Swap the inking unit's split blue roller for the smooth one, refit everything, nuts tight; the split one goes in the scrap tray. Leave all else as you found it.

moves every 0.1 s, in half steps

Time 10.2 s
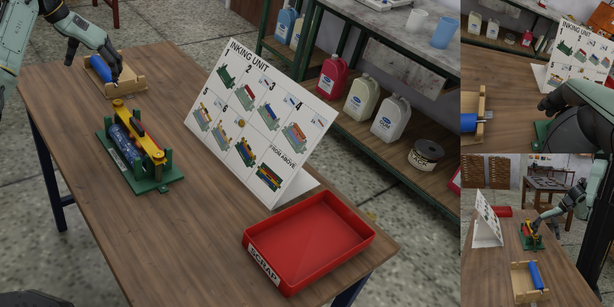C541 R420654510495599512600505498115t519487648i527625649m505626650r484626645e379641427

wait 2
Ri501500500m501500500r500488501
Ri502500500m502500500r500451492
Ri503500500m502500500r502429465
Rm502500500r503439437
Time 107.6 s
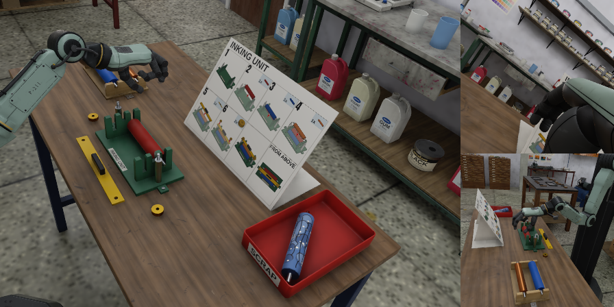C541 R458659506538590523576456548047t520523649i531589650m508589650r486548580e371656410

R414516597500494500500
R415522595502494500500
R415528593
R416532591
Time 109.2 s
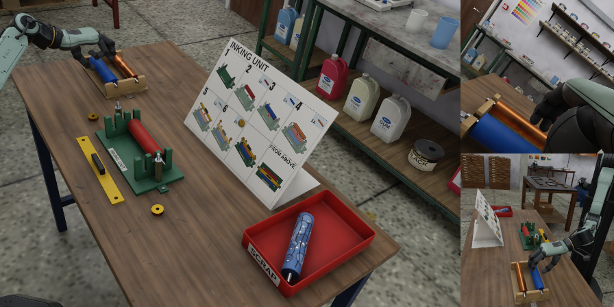C541 R412676555537589525573455551047t520523649i531589650m508589650r486548580e363649436

hold
hold
R500500498
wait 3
R500516500
R500532500
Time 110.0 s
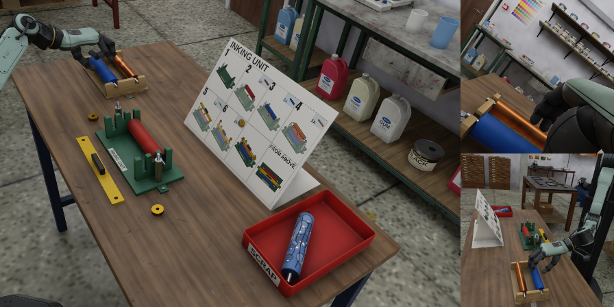C541 R413677554537589525573455551047t520523649i531589650m508589650r486548580e363649436

R502536500
R504532503502500502500
R507528504
R509522506500500500500t500501500i500498500m500499500
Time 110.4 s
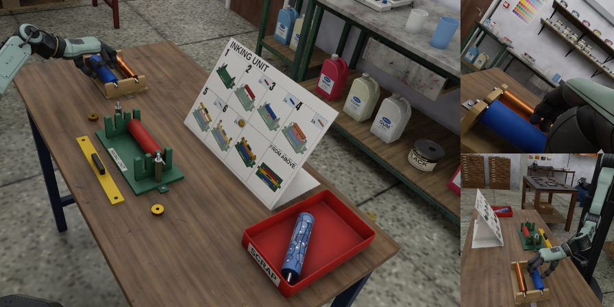C541 R413684555536590525574456551047t520523649i531589650m508589650r486548580e363649436

R505512503t500505500i500495500m500495500
Ri500495500
Ri500495500m500495500
Rt499504500i500494500m500495500
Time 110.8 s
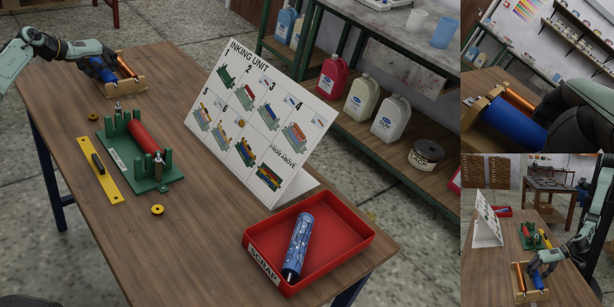C541 R414686555537590525574456551039t520527649i531585650m508585650r486548580e363649437

R500500500t499504500i500499500m500501500
Rt500504500m500501500
Rt502519495i499489497m500490496r500500498
R498500502t504537486i497478493m499480492r500500496
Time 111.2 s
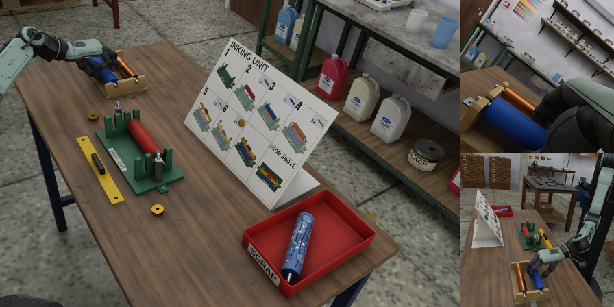C541 R414686555536590525574456551035t520530649i531584650m508585650r486548579e363649437

Rt506551475i496469489m499472488
Rr500500496
Rr500500497
Rr500500497
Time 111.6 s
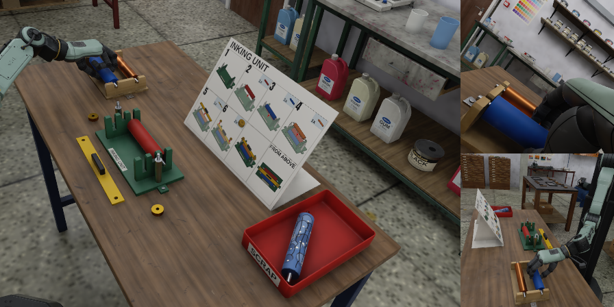C541 R414686556536590525574456551032t520532648i530583650m509583649r486549574e363649437

Rr500501497
hold
R500496500r500501497
R500486500
R500472500r500501497
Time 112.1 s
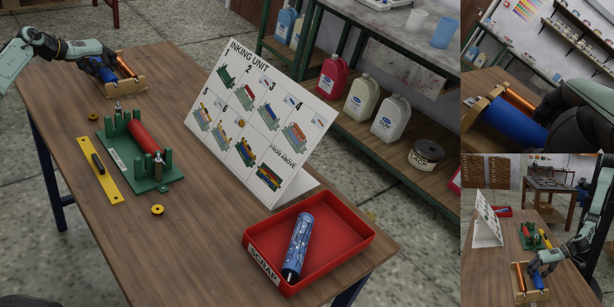C541 R414685556536590525574456551032t520532648i530583650m509583649r486550570e363649437

R498452498
R504434493
R512426472t507550476r500501499
R522430445
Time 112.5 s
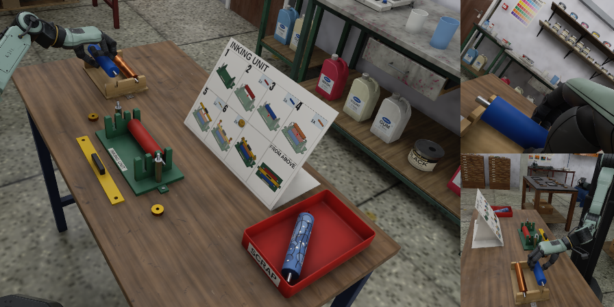C541 R415673553536590525574456551032t520532648i530582650m509583649r486551568e364649435

R529450420
R537466403
R540474398
R540476398
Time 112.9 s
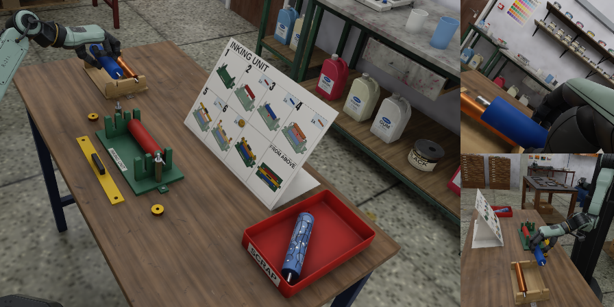C541 R423664534536590526574456551032t520532648i530582650m509583649r486551568e364654421

R538482398
R538486398
R540492398
R540496396
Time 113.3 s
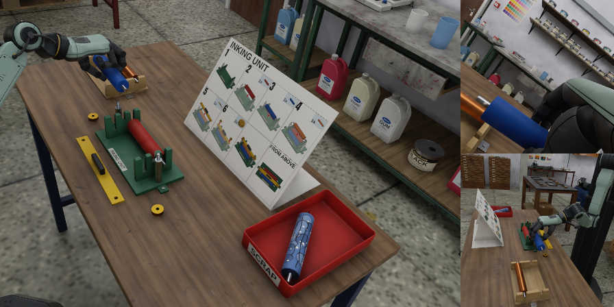C541 R431661512536590526574456551032t520532648i530582650m509583649r486551568e363658404

R538498398
R538498398500502498500
R540500398
R540500398
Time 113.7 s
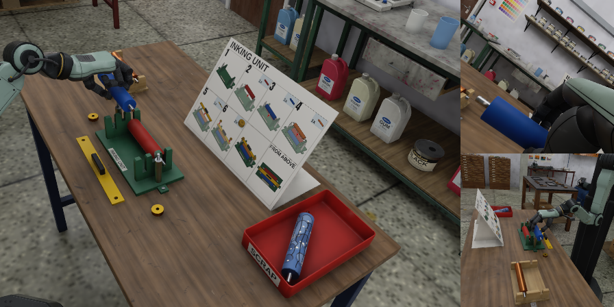C541 R440661489536589526574455551032t520532648i530582650m509583649r486551568e356659390

R537498400
R537498401
R536506405
R532516415
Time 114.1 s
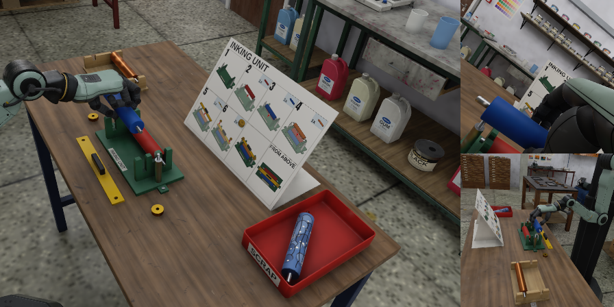C541 R449661468537589526574455550032t520532648i530582650m509583649r486551568e347658383

R520530443
R507538477
R501528496
hold
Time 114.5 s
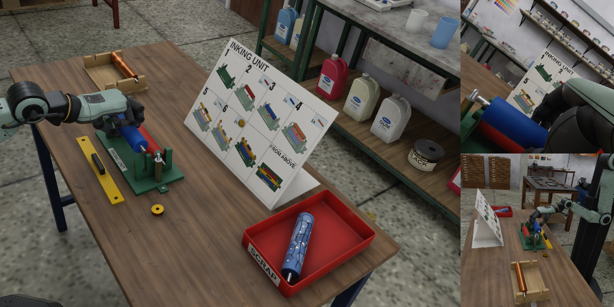C541 R452668460537589526574455550032t520532648i530582650m509583649r486551568e342657382

hold
hold
R500510500
R502524500
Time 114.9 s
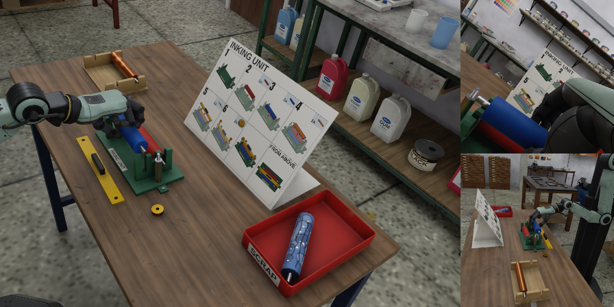C541 R452669460537589526574455550032t520532648i530582650m509583649r486551568e342657382

R502528500
R500526500
R498524500
R498522500
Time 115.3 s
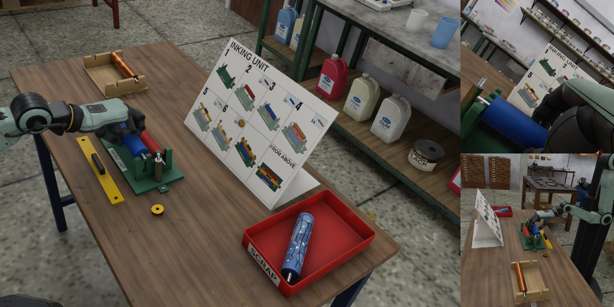C541 R452676460537589525574455550032t520531648i530582650m509583649r486551568e341657381

R500512500
hold
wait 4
R500496500
hold
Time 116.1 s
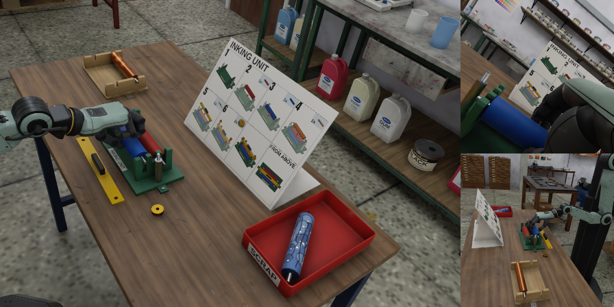C541 R452678460537589525574455550032t520531648i530582650m509583649r486551568e340657381

hold
R500512500
R500530500
R500538500
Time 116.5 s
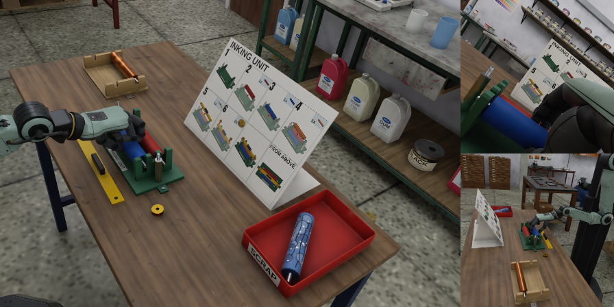C541 R452682460537589526574455550032t520531648i530582650m509582649r486551568e340657381

R500534500t505540485i498478494m498480493
R500522498t502514496i500493498m499493498
R500508498t500499500i500501500m501500500
Rm501501500
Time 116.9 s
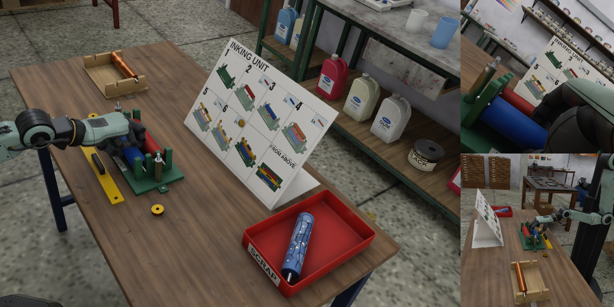C541 R452685460537589526574455550035t520529648i531583650m509583650r486551568e339656380

Ri499501500
Rt500501500m500501500
R498502500500502500500t500498500i500503500m500503500
Rt499493500i500507500m499507500r500499503
R498498498t499492500i500509500m498509500r500498507
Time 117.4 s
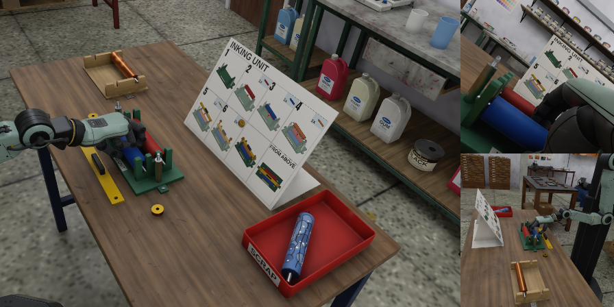C541 R452686460537589525574455550039t520528648i530586650m510586650r486551568e339656380

R491480494t500495500i500506500m498509500r500497508
R485460493m498506500r500498508
R489440502t500501500i500499500m500499500r500499505
R497426516i500497500m500496500r500500503
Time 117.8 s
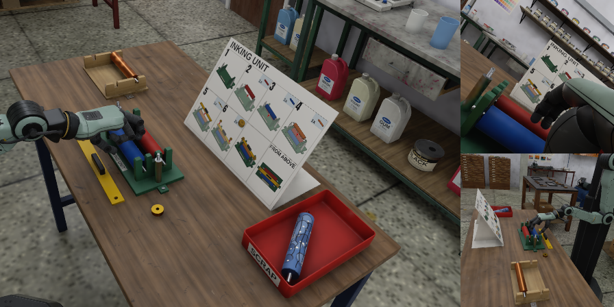C541 R450678459538589525574455549053t520522648i530593650m507595650r486548578e338656379

R500420539m501495500r500500502
R500422559m500496500
R491446582500498500500i500499500
R483474599
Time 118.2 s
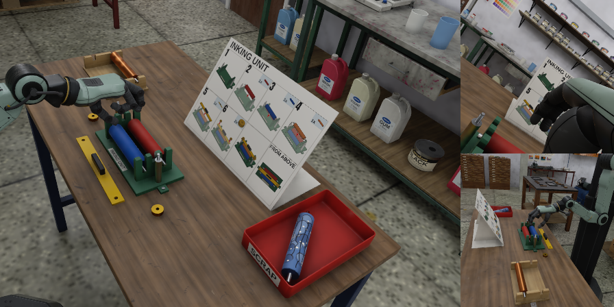C541 R449662472538589525574455550048t519522648i530590650m508590650r486548580e350658384

R477490612
R471496619
R470502623
R472504625
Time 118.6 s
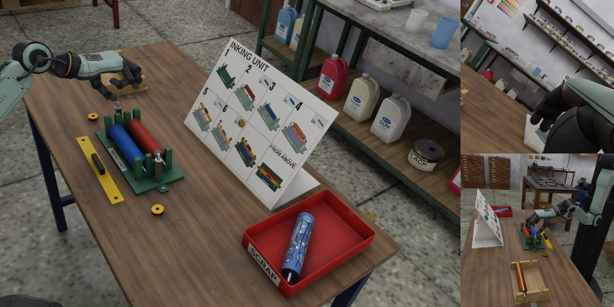C541 R443661497538589525574455550048t519522648i530589650m508589650r486548580e361659397

R472508623t500502500i500499500m500499500
R471514621t500499500m501500500
R471522621t500501500
R473526621t501509499i500495499m500496499r500501498
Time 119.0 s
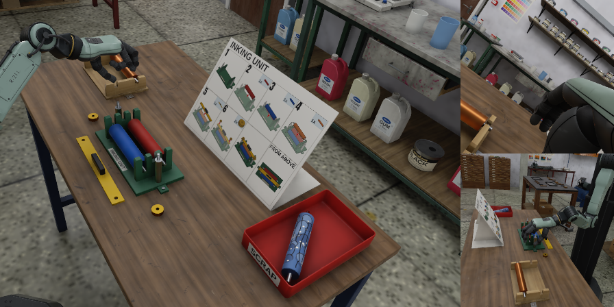C541 R436664524538589525574455550047t519523648i530589650m509589650r486548580e367656415

R473528619t500502500i500499500m500499500r500501500
R473530619502498498500t500506500i500497500m499497500r500500499
R475528611t499497501i500501501m500501501r500500501
R477526601i500501500
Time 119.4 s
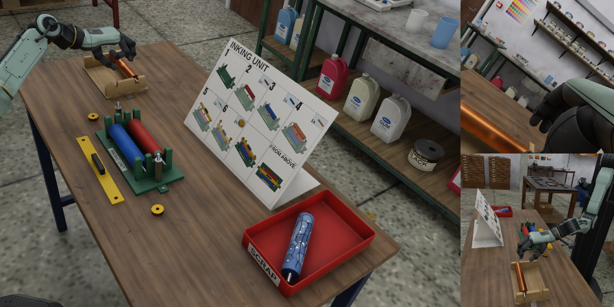C541 R430670550538589525573454550039t520528648i530586650m508586650r486549579e368649435

R483522582t500497500r500500501
R488516559
R495508532
hold
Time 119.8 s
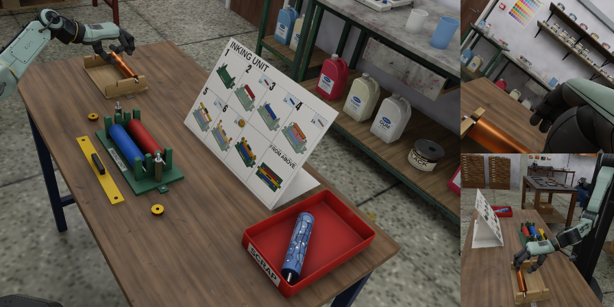C541 R427674564538589526573454550043t519525648i530587650m508587650r486549580e369643446

R500502498
hold
hold
hold
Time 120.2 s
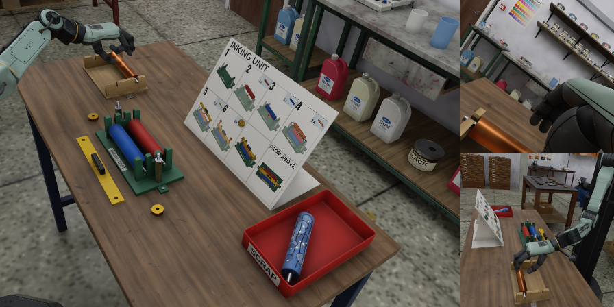C541 R427674564538589526573454550043t519525648i530587650m508587650r486549580e369643446

hold
R500502500
hold
hold
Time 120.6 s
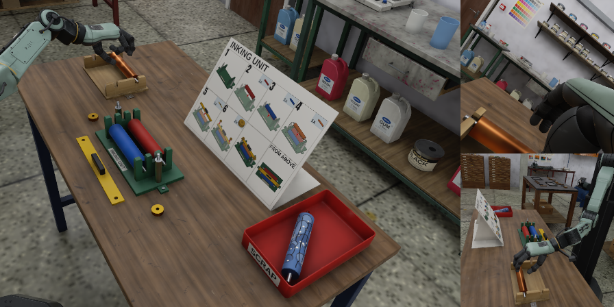C541 R427674564538589526573454550043t519525648i530587650m508587650r486549580e369643446

R500516500
R502530500
R504536501
R505532503500500498500
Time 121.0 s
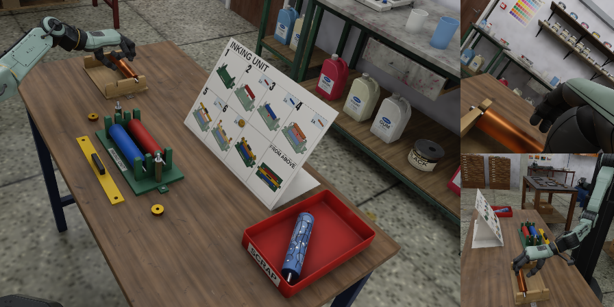C541 R427680564538589526573454550043t519525648i530587650m508587650r486549580e369643446

R507528506
R507522506t500502500i500499500m500498500
R505512503t500505500i500496500m500495500
Rm500495500
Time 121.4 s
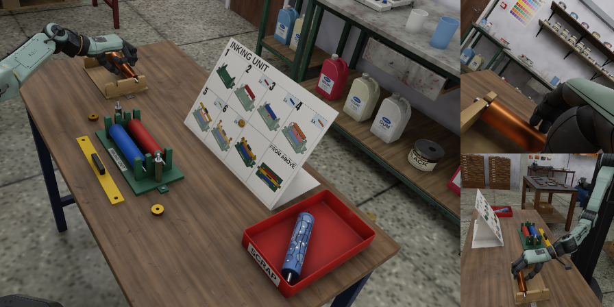C541 R429684565539588526573453550038t520528648i530585650m508584650r486549580e369642447

Rt500504500i500496500m500495500
Rt500503500i500496500m500495500
Rt500503500i500496500m500495500
Rt500503500i500496500m500500499
Rt500499500i501500500m500498499
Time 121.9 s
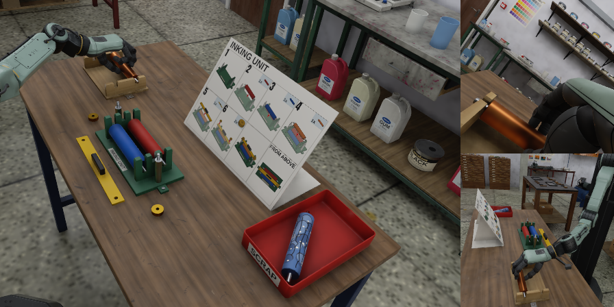C541 R429684565539588526573453550031t520531649i531581650m508581650r486549580e370642447

Rt501519495i499491498m499489496r500500498
R498500502t504539485i498482494m499479492r500500496
Rt507552474i496474490m498473487
Rt507550475r500500496
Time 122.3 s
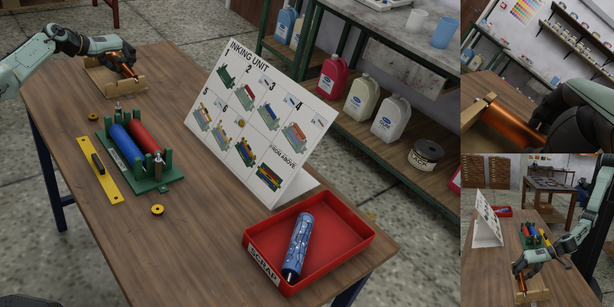C541 R429684565539588526573453550026t519534648i530579650m508579650r486549576e369642447

Rt507550475i497473490m499472487r500500497
Rr500500497
R502500498r500501497
R502498500
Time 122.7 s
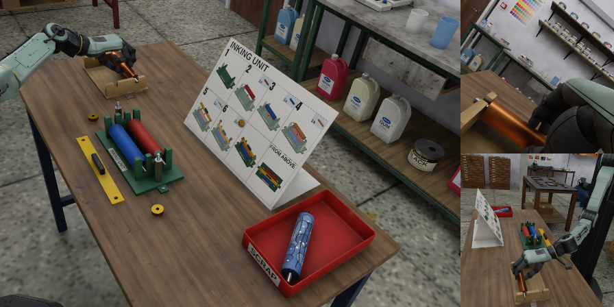C541 R429684565539588526573453550026t520534648i531579650m509579650r486549573e369642447

R502488500r500501497
R500474500
R500448500i496474490m498473487r500501497
R501430494
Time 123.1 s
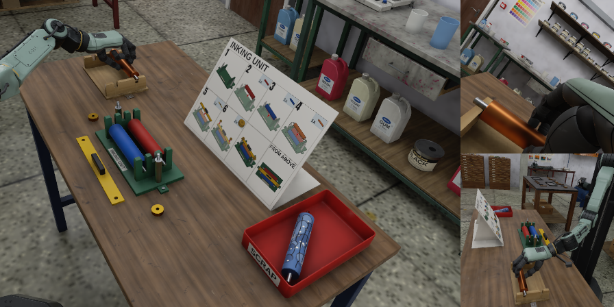C541 R429679565539588526573453550026t520534648i532578650m510579650r486550570e369642447

R507426469
R515434440i495475490r500501499
R524450415
R529464400
